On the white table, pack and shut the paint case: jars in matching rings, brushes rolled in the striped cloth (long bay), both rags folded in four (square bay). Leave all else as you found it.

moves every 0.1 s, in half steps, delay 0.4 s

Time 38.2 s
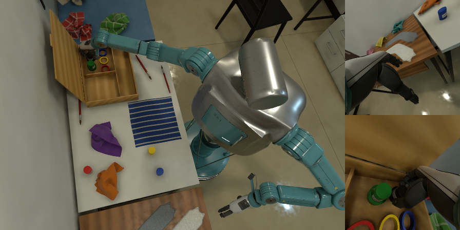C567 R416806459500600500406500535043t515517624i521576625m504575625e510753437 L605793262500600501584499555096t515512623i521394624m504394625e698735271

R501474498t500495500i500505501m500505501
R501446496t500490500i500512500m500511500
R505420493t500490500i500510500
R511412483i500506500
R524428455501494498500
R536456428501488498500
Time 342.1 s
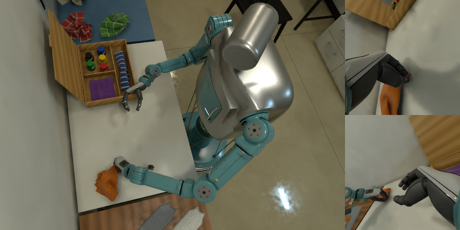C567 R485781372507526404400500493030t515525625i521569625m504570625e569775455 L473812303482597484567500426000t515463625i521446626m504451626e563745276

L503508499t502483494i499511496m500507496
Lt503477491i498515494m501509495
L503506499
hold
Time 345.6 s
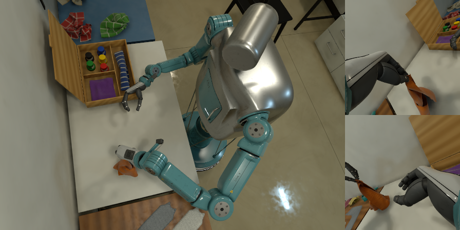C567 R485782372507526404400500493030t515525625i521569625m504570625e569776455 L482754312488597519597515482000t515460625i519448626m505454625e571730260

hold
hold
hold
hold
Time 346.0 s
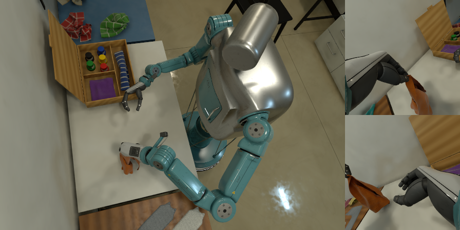C567 R485782372507526404400500493030t515525625i521569625m504570625e569776455 L485747314484596525598518494000t515460625i519448626m505454625e572730260

hold
hold
hold
hold
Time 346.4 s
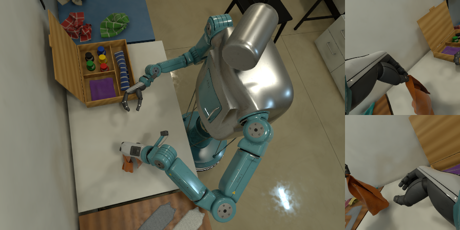C567 R485782372507526404400500493030t515525625i521569625m504570625e569776455 L485747314484595525598518495000t515460625i519448626m505454625e572730260

hold
hold
hold
hold
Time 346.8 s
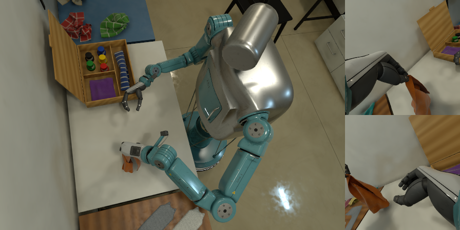C567 R485782372507526404400500493030t515525625i521569625m504570625e569776455 L485747314484595525598517495000t515460625i519448626m505454625e572730260

hold
hold
hold
hold
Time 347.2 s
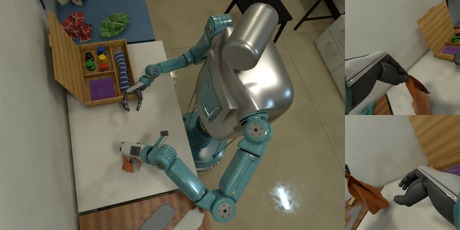C567 R485782372507526404400500493030t515525625i521569625m504570625e569776455 L485747314484595525598517494000t515460625i519448626m505454625e572730260

hold
hold
hold
R500496500 L500494500
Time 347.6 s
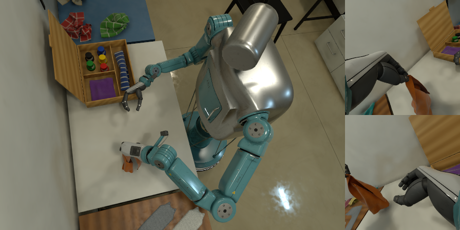C567 R485782372507526404400500493030t515525625i521569625m504570625e569776455 L485747315484595525598517494000t515460625i519448626m505454625e572730260

R500484500e495482509 L500482500e500490506
R500466500499500502500e492462516 L502466501e502480511
R500452500e492450516 L502454501e503470514
R502446501e493450512 L503446499e499464513
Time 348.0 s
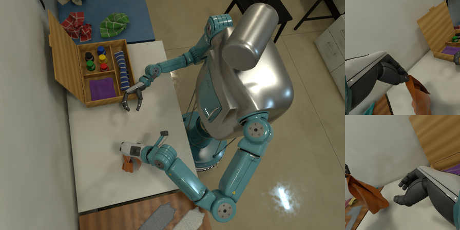C567 R485781372507526404400500493030t515525625i521569625m504570625e569776455 L485746314485595525598517495000t515460625i519448626m505454625e572730260

R500448500e495452509 L500448500e500462511
R500452500e495454507 L500452500e500462511
R500458500e495454507 L500458500e503464510
R500460500e495454507 L500460500e503464510
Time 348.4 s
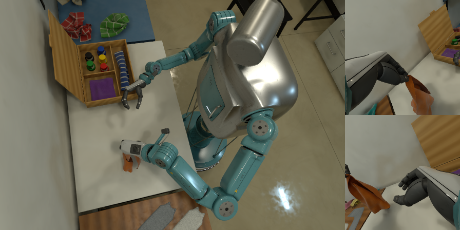C567 R485772372507526404400499493030t515525625i521569625m504570625e567767458 L486737315484595525598518494000t515460625i519448626m505454625e572724262

R500460500e496454505 L498460499e503464510
R500460500e496454505 L498458499e503464510
R500460500e496454505 L500460500e503464510
R500460500e495454507 L500462500e503466510
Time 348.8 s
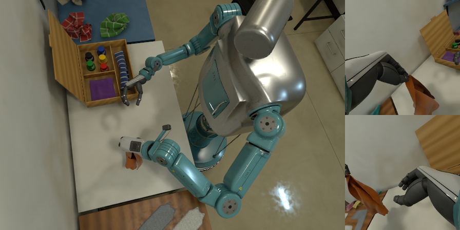C567 R485761372507526404400499493030t515525625i521569625m504570625e566757459 L486727315485595526598517494000t515460625i519448626m505454625e573716264

R500466500e495454507 L498470499e505470510
R500482500e495462507 L498482499e505480510
R500494500501500498500e496482505 Le502494507
R500500500
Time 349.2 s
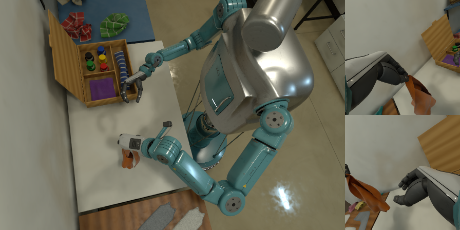C567 R485753372507526404400499493030t515525625i521569625m504570625e565747460 L485718314484595526598517495000t515460625i519448626m505454625e573709266

hold
hold
hold
hold
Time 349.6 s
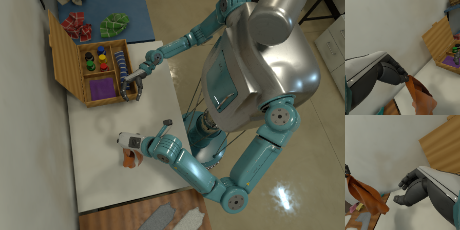C567 R485752372507526404400500493030t515525625i521569625m504570625e565742461 L485717314485595526598517494000t515460625i519448626m505454625e574706267

hold
hold
hold
hold
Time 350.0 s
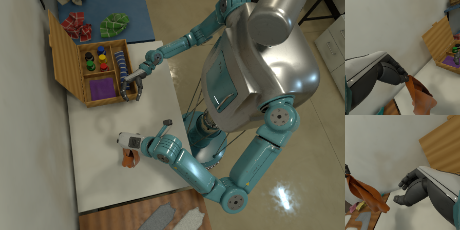C567 R485752372507526404400500492030t515525625i521569625m504570625e565743461 L485717314484595525598517494000t515460625i519448626m505454625e574706267

hold
hold
hold
hold
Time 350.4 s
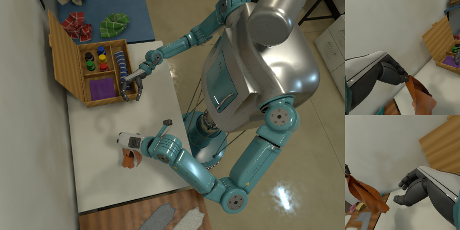C567 R485752372507526404400500492030t515525625i521569625m504570625e565743461 L485717314484595525598517494000t515460625i519448626m505454625e574706267

hold
hold
hold
hold
